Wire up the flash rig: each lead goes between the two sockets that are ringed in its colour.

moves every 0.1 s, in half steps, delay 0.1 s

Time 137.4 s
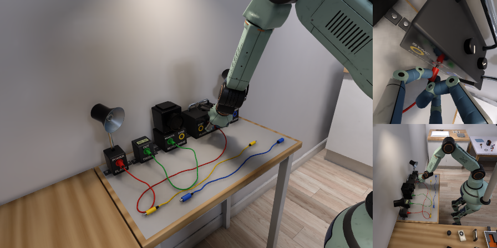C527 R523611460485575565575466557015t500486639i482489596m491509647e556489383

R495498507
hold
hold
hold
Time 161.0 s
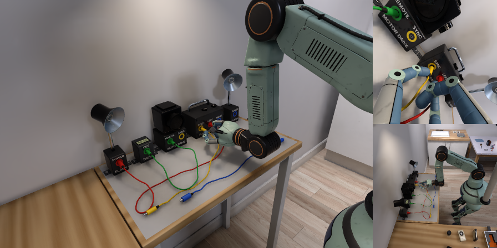C527 R516606443441517579564451559029t500480640i482489595m477513647e551508394

hold
Rt500503500i503502513m502499500
Ri507504517
Ri508505517
Ri510506516
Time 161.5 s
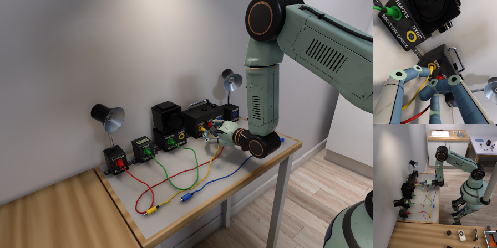C527 R516606443441517579564451559022t500482640i487492610m478513647e551508394

Ri511507516
Ri512507515
Ri514508514
Ri515509512
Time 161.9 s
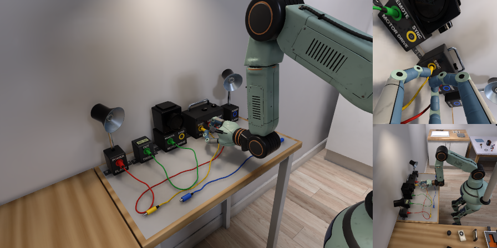C527 R516606443441517579564451559012t500483640i500500628m479512647e551508394

Ri513507510
Ri510506508
Ri507504507
Rt500498503i506503506
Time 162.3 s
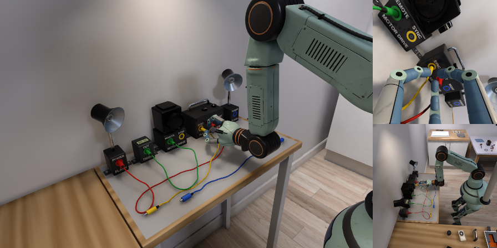C527 R516606443441517579564451559022t500483640i513508639m479512647e551508394

Rt500493506i505503505
Rt500493506i505503505
hold
R500500498
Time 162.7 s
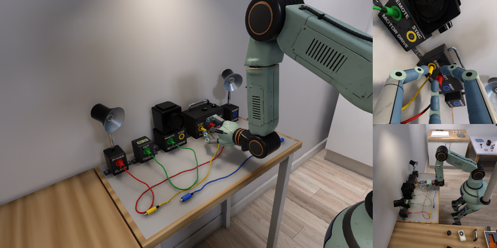C527 R516606443441517579564451559033t500475647i521512647m479512647e551508394

hold
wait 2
R507522505500498500500t500506500i495497500m504497500
R512540510
R510532508t500506500i495497500m505497500
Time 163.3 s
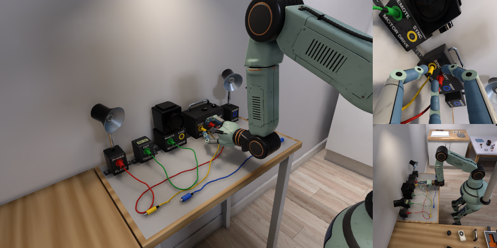C527 R517609443440517578564451559028t500478647i519511647m480511647e552512397

R503516503t500506500i495497500m505497500
Rt500506500i495497500m505497500
Rt500506500i495497500m505497500
R498500500t500506500i495497500m505497500
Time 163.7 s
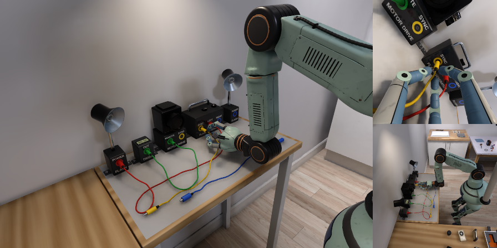C527 R518612444440517578564451559014t500486647i513508647m486508647e552514398

Rt500506500i495497500m505497500
Rt500506499i494497499m505497499
Rt500506499i494497499m505497499
R498498502t500506499i495497499m505497499
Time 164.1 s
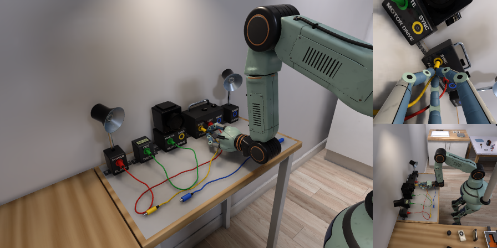C527 R518612444440517578564451559002t500492647i507505647m491506647e552514398

Rt500506499i495497499m505496499
R499498504t500502499i495496499m501498499
R495498507t500503498i496497499m503497498
R493498508t500516491i483490488m518488488
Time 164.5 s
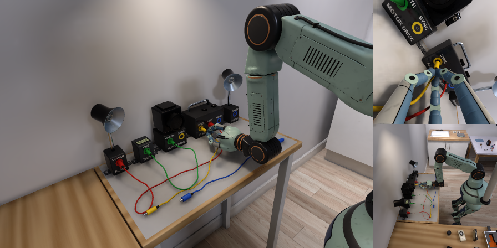C527 R518612444440517578564451559000t500493648i505503648m491506648e552514397

R493500508t500528482i471483473m532481474
R492500512t500535473i463479459m540477460
R491500514
R489500515i465478461m537480462
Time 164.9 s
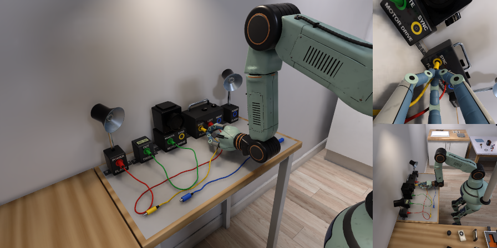C527 R517612445440518578564451559000t500494647i503503646m493502646e552514397

R487500517
R486500519t500533475i466479463m537480464
R484498520t500532476i467480465m535481466
Rt500532475i466479464m536481464
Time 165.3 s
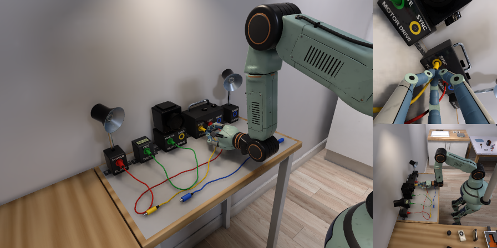C527 R516611446440518578564451559000t500494647i503503646m493502646e552514397

Rt500533475i465479463
Rt500533474i465479462m537480463
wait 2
R492502512t500523483i474484475m528485475
R494502509t500503494i495496493m508497493
R497500507t500489499i511506500m492506500
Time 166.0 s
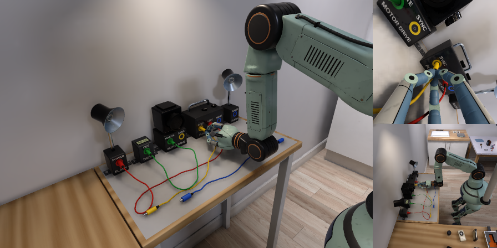C527 R516611446440518578564451559000t500493646i503503645m493501645e552513397

R500498500500500500500t500487501i514507502m490509502
R515490485497504497500t500486502i515507503m489511503
R530478469492510493500t500493501i507503502
R541460473486524491500t500499500m498501500
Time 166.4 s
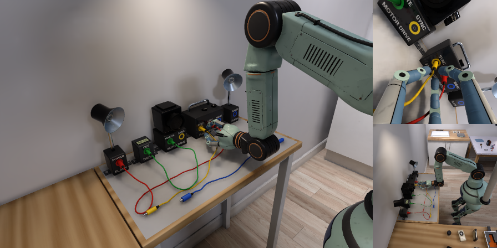C527 R519609443444521580564451559025t500479647i517510647m483511647e552509395

R546452486477540487500t500502500
R549458492475548487500
R552472493476552491500m501499500
R556482494476556493500
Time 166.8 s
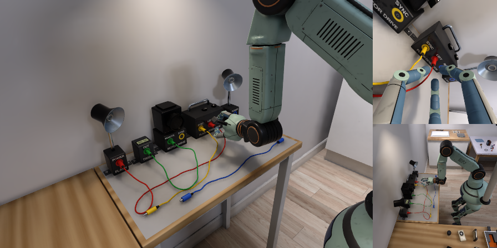C527 R531601441473539588577454544023t500481647i517510647m483510646e551490381

R556488494479556496500
R556492494481556498500
R556494496482556500500
R558496496484558501500
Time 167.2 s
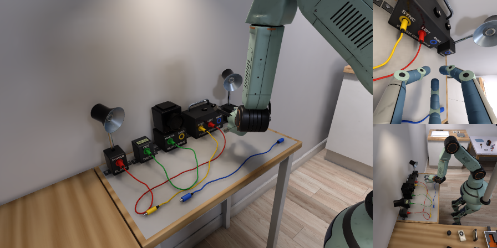C527 R544600440509552585589458516023t500481647i517510647m483510646e552482373

R560500495486558503500
R560504495490560502500
R561506497493560504500
R563510497495560503500
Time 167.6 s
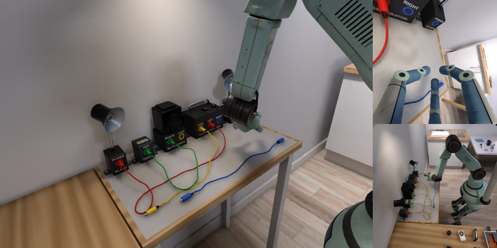C527 R558600438541559570590460481023t500481647i517510647m483510646e553482373

R562514495495558503500
R560524495493556506500
R556534496491554508500
R545538499494544509500
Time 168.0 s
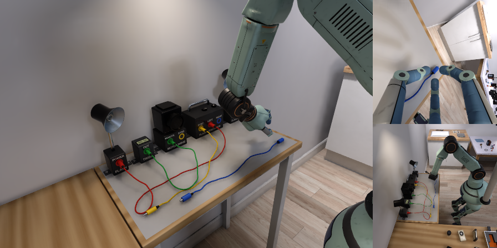C527 R570605436561564548578462451023t500481647i517510647m483510646e554485377

R533536499496532509500
R518522498497518505500
hold
hold
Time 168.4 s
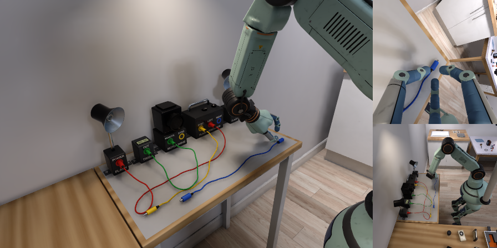C527 R576611436566568533569464437023t500481647i517510647m483510646e556490384

hold
Rt500496500i485492494m495503500
Ri482490489
Rt500497500i482490489m496502500
Ri484490487
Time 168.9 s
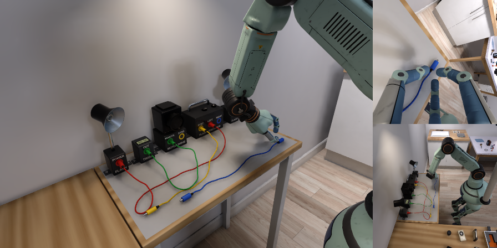C527 R576611436566568533569464437017t500477647i503502640m479512646e556490383

Ri485491485
Ri486492484
Ri490494486
Ri494497488
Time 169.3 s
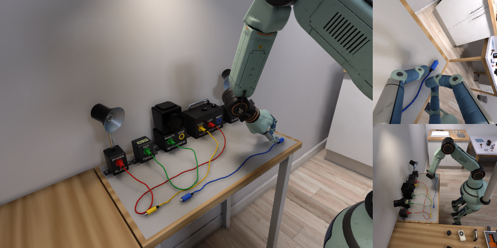C527 R576611436566568533569464437026t500477647i486492623m479512646e556490383

Ri497498490
Ri498499491
Ri499499492
Rt500504497i499500492
